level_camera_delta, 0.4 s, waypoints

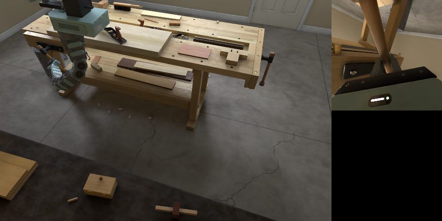R -1065 1273 1859, -42 11 90, -75 51 -42, 25. Base. Camera 1993, 0 73 69, 100 0 0

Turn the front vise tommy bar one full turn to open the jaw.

R527447493533493434496 B500500500
